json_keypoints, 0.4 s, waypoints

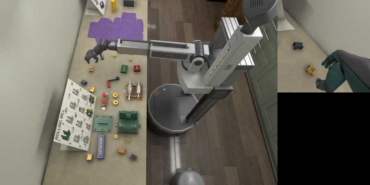R 838 -75 103, 0 -7 -100, 100 5 0, 43, tips 15 19 122, 21 77 123, 4 77 123, -12 77 120, -28 79 107. Base. Camera 570 875 1370, -7 -47 -88, -100 3 6
{"arm": {"points": [837.4, -66.0, 223.1, 806.1, -76.3, 103.5, 869.4, -73.1, 103.4], "thumb": [14.8, 18.6, 121.7], "index": [21.1, 76.9, 123.2], "middle": [4.1, 77.0, 123.0], "ring": [-12.4, 77.4, 119.8], "little": [-27.8, 79.1, 107.0]}, "base": [0.0, 0.0, 0.000]}

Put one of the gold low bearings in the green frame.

{"arm": {"points": [861.6, -45.1, 172.0, 830.8, -55.8, 52.3, 894.0, -52.6, 52.4], "thumb": [14.9, 19.0, 121.8], "index": [21.1, 76.6, 123.2], "middle": [4.1, 76.9, 123.0], "ring": [-12.4, 77.2, 119.8], "little": [-27.8, 79.0, 107.1]}}
